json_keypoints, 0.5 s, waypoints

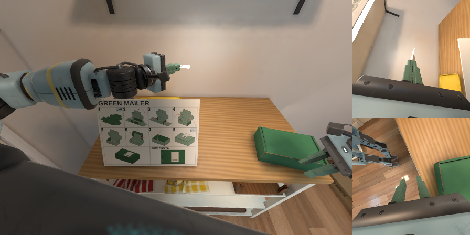R 388 -318 191, -1 37 -93, 100 3 0, 29. L 558 146 380, 87 -48 -12, -14 0 -99, 0. Base. Head 15 44. Camera 95 21 593, 69 19 -70, 26 -97 0
{"right": {"points": [388.5, -362.5, 301.9, 363.4, -318.3, 190.6, 412.0, -316.9, 190.8]}, "left": {"points": [453.1, 203.0, 394.9, 556.3, 146.0, 370.4, 559.1, 146.0, 390.3]}, "base": [0.0, 0.0, 0.000], "head": [0.262, 0.769]}

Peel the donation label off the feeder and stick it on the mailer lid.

{"right": {"points": [388.7, -362.8, 302.1, 363.6, -318.6, 190.7, 412.2, -317.2, 191.0]}, "left": {"points": [453.0, 202.9, 395.0, 556.2, 145.8, 370.5, 559.0, 145.8, 390.3]}, "base": [7.7, -87.6, -0.008]}
